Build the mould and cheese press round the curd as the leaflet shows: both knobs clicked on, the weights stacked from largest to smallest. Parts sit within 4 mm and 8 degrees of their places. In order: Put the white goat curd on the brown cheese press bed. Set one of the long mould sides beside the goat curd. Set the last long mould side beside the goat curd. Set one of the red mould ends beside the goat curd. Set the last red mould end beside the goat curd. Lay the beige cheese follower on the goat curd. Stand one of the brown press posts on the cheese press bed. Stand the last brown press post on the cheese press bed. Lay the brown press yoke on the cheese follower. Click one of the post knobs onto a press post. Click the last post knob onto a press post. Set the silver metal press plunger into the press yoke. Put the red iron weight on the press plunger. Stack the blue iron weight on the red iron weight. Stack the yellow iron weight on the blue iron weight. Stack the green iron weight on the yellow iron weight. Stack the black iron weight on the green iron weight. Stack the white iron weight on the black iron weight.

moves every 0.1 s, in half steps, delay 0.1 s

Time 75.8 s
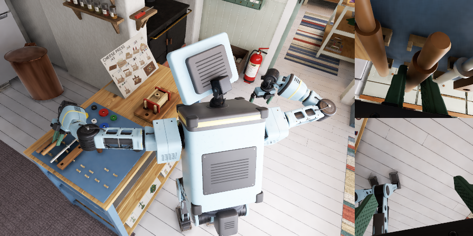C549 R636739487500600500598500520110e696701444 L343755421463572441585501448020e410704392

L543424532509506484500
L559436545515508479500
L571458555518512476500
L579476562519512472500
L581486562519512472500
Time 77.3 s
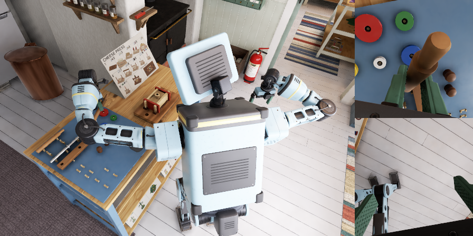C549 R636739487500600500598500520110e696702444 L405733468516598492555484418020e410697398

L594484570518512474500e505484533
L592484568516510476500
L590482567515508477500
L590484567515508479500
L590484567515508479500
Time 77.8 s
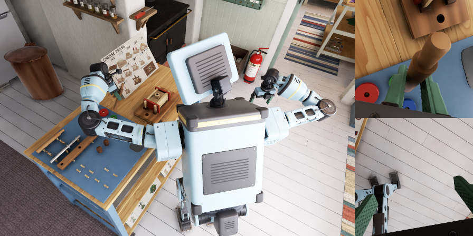C549 R636739487500600500598500520110e696702444 L430728486536593504544487411020e411694408

L590484567514508481500e511488545
L589484565513506483500e514482550
L589482565511506485500
L589482565511506485500
L586482566510506486500
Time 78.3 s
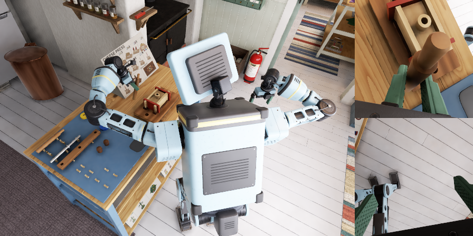C549 R636739487500600500598500520110e696702444 L454724504550586511536491407020e415691422

L585482566510506486500
L587482564510506486500e530490559
L587484564510504486500e532490558
L587486564510504486500e537496564
L586496562510506486500e538508562
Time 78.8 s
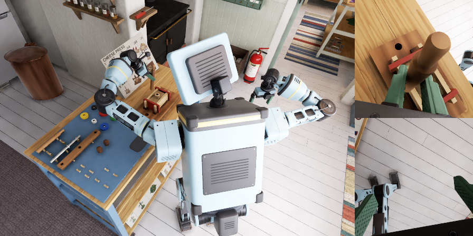C549 R636739487500600500598500520110e696702444 L478719521561578515530496405020e424689439

L581518558510506488500e537518557
L570542553507504490500e533524548
L551560539505502491500e523528534
L532566524504502495500
L515562513503500497500
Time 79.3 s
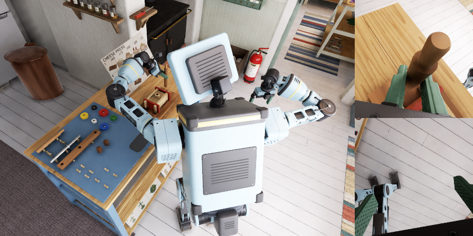C549 R636739487500600500598500520110e696702444 L494730533568571517525499403020e432696451

L506552506502500499500
L502540501
L502526501
L500514500
hold
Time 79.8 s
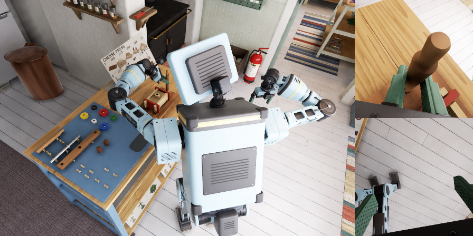C549 R636739487500600500598500520110e696702444 L496740534569571518525500403020e432701451

hold
hold
L498508499
L498516499
L498522499
L500524500
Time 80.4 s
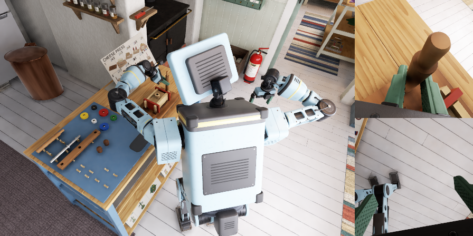C549 R636739487500600500598500520110e696702444 L495743534569571518525500403020e431703451

L500528500
L500528500e501506502
L500520500
hold
hold
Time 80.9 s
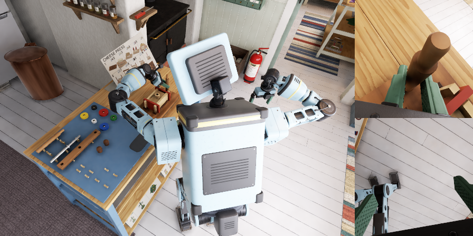C549 R636739487500600500598500520110e696702444 L495748534569571518525500403020e432704451

hold
L498500499500500500514
hold
L500500500
hold
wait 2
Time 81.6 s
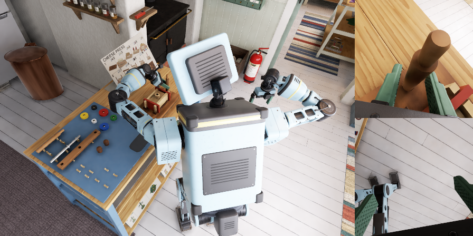C549 R636739487500600500598500520110e696702444 L495748534569571518525500403034e431704451

L483482495
L465464491
L459452490
L461452490
L468462488499500502500
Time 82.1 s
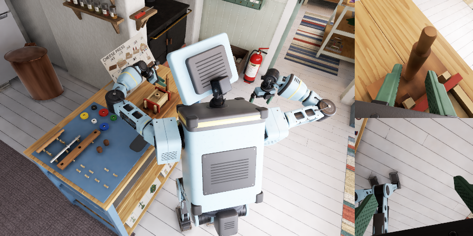C549 R636739487500600500598500520110e696702444 L487739532569571518525500403034e428701447

L469482484497498503500
L461496476496498505500e482484476
L448504465493496508500
L431506454493496510500
L418510446490494512500
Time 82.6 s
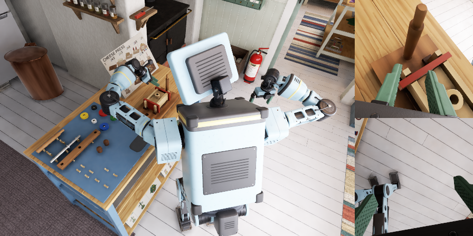C549 R636739487500600500598500520110e696701444 L474738524563576517528498404034e422698439

L413510442490494512500
L410512439490494514500e471494445
L409510441490494514500e475492446
L409510441490496514500e478496447
L410512439490496514500e482500450
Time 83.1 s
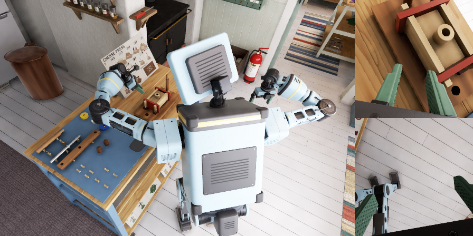C549 R636739487500600500598500520110e696702444 L450740508553584513534492406034e415698423

L411510441490494514503e485500452
L409510441488492513500e487502454
L409510441487492515500e490500457
L410510439487494517500e491500462
L410510439486492519500e493500467
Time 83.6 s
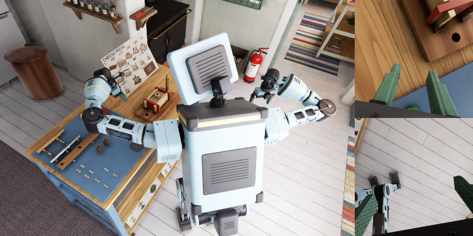C549 R636739487500600500598500520110e696701444 L425743491541591506542487410037e411698411

L407510440485492521500
L407510440485490523500
L408510438483490522500
L408510438482490524500
L406510438482488526500
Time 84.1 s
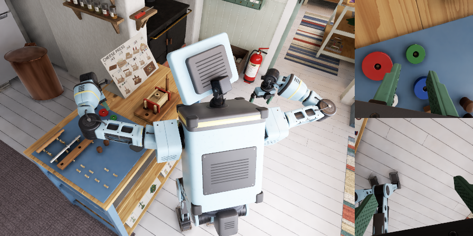C549 R636739487500600500598500520110e696702444 L399746474521598495553484416037e410699403

L406508438479488527500
L410508439479488527500
Re498500499 L413508442479488527500e500494494
L413506442479486529500
L414504445479488529500
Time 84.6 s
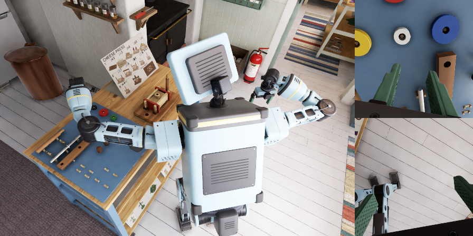C549 R636739487500600500598500520110e696702444 L375748457499597477566484427037e410699400

L415506443479488529500
L415506443479488529500
L416504445480488530500
L416504445480488530500
L418504446479488529500
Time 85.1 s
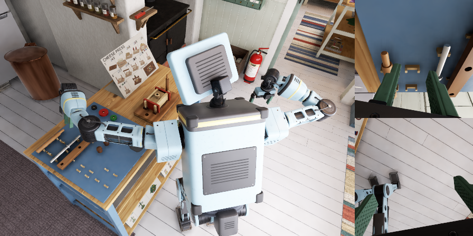C549 R636739487500600500598500520110e696702444 L352749441478588458578490438037e410700402

L420502446479488527503
L428500455482490526500e505500533
L437502460485492523500e505500533
L449504468488494519500
L461506478491494516500
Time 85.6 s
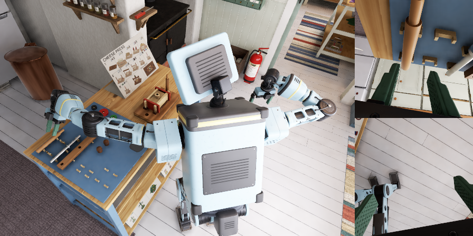C549 R636739487500600500598500520110e696702444 L334750428466574442585498448040e411701411

L474512488
L487518494497500503500
L496512499
L500504500499500502500
hold
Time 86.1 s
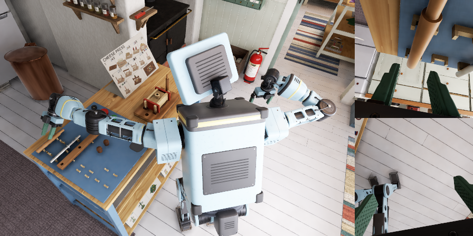C549 R636739487500600500598500520110e696702444 L330752427464571439586500449040e412703414

L500500500
L500504500
L499526502
L501548502502500501500
L501554502
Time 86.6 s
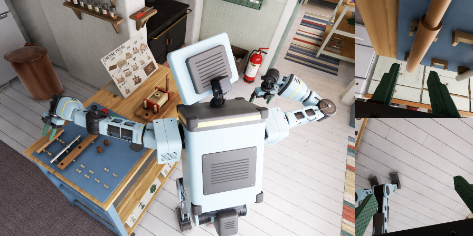C549 R636739487500600500598500520110e696702444 L330758427464571440586501449040e412706415

L500548500
L500530500
L500514500
hold
hold
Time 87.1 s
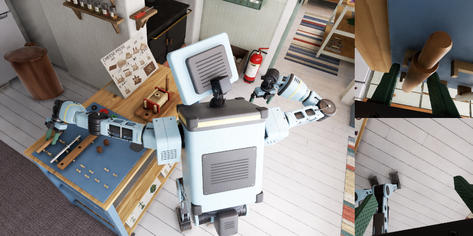C549 R636739487500600500598500520110e696702444 L330765427464571440586501449040e413710417

L500500500500500500471
L500500500
hold
hold
L500496500
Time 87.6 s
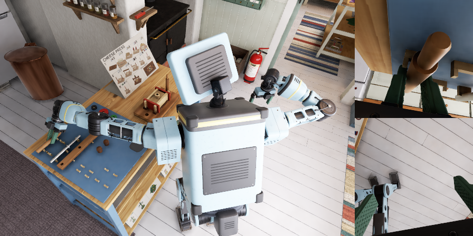C549 R636739487500600500598500520110e696702444 L330765427464571440586501449020e413710417

L500476500
L502452501
L513432506504502495500
L526422512507504490500
L543430517512508483500
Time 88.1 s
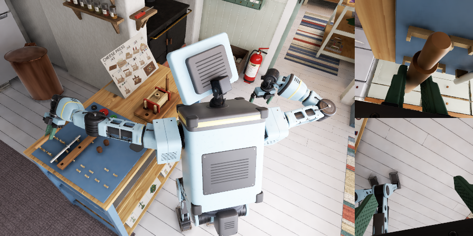C549 R636739487500600500598500520110e696702444 L333751428465574443585499448020e411702410

L559446524516512476500
L567466529518512474500
L570482530519512472500
L570494530519512472500
L572498532521512471500
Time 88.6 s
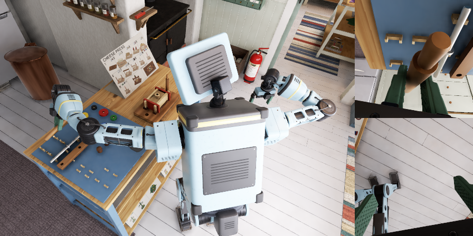C549 R636739487500600500598500520110e696702444 L350742436478589460577490437020e410700396

L574500533521512471500
L572498532520512470500
L572498530520512470500
L574498531521514471500
L574498531521514471500
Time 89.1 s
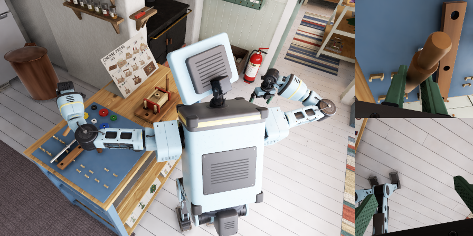C549 R636739487500600500598500520110e696702444 L370742444499598480565485426020e410701389

L575496534520512470500
L579496535520512470500
L585494536521512471500
L589494538521512471500
L593494539520514470500
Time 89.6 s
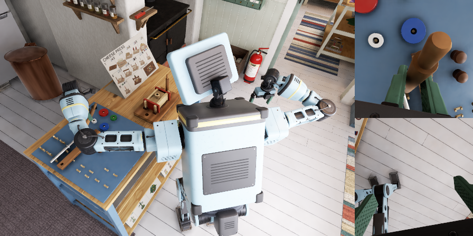C549 R636739487500600500598500520110e696702444 L392740453523597497552485416020e410702385

L598492541519514472500
L604490542519512472500
L604490542518510474500
L604490542516510476500
L605490540515508477500
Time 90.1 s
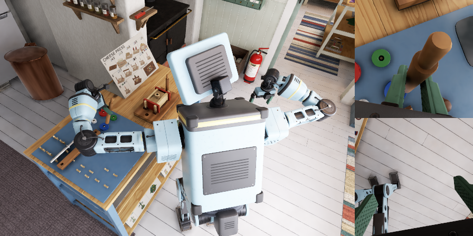C549 R636739487500600500598500520110e696702444 L419737464545589509538490408020e410703384

L602490542515508479500
L602490542513508479500
L602490542512508481500
Re498500499 L601490539512506481500e499488525
L597490538512506481500
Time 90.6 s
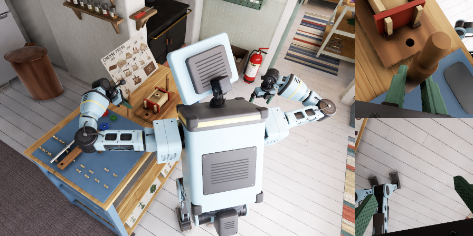C549 R636739487500600500598500520110e696702444 L446735474559579515530495405020e410702389

L595490537512506483500
L577500530509506486500
L550516522507504490500
L533528514504502493500
L517530507
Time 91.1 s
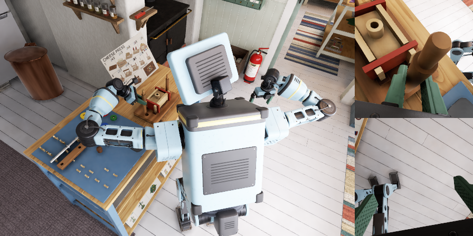C549 R636739487500600500598500520110e696702444 L464736481568571517525500403020e410700396

L508524502501500498500
L502514501
hold
hold
hold
L498510499
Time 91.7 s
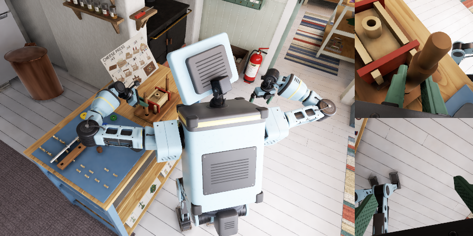C549 R636739487500600500598500520110e696702444 L465740482569570518525500403020e410701396

L498520499501500498500
L498524499
L500524500
L500528500
L500530500
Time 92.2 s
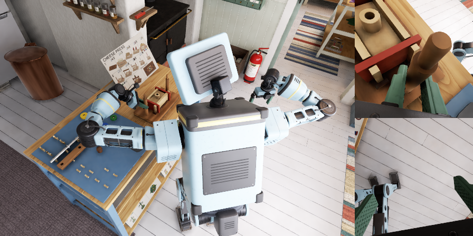C549 R636739487500600500598500520110e696702444 L464745482570569518525500403020e410702396

L500518500
L500506500
hold
hold
L500502500500500500514
hold
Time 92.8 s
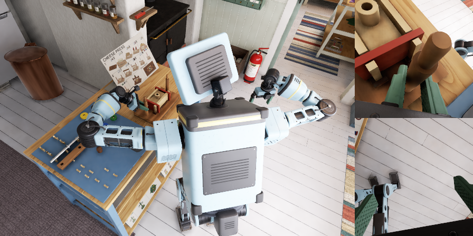C549 R636739487500600500598500520110e696702444 L464748482570569518525500403020e410702396

hold
hold
L500500500
hold
hold
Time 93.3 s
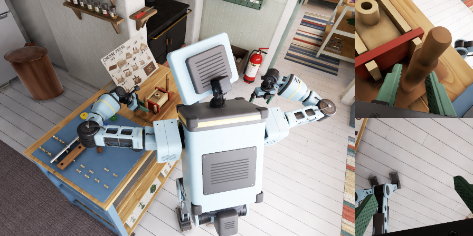C549 R636739487500600500598500520110e696702444 L464749482570569518525500403034e410702396

hold
L482482497
L463462491
L457450489
L462452488
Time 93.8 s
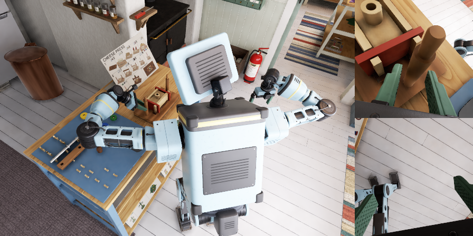C549 R636739487500600500598500520110e696702444 L459743480570569518525500403034e410702393

L467466486499498504500
L470486480496494507503
L461502471493488508500
L445510460490486512505
L430516447487482517500
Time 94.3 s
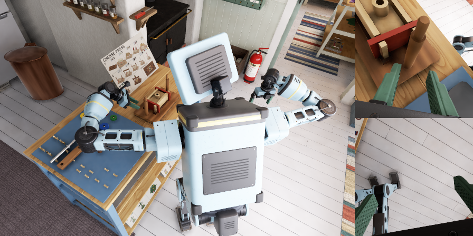C549 R636739487500600500598500520110e696702444 L449738474565574520531498405040e410704385

Re498500499 L419518438485478521503e510524440
L414520432483476520500
L412520433483476520500
L410520433483478522500
L410520431483478522505
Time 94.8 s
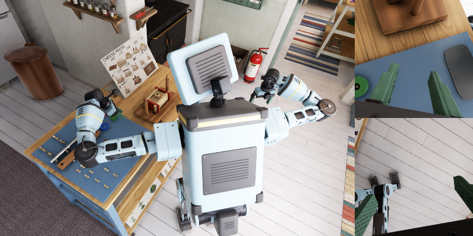C549 R636739487500600500598500520110e696702444 L426743457546587520552493415043e414709369

L410520431483476522500e516520461
L408518430483476522503
L410518431483476522500
L411520429483476522503
L410518431485478523500
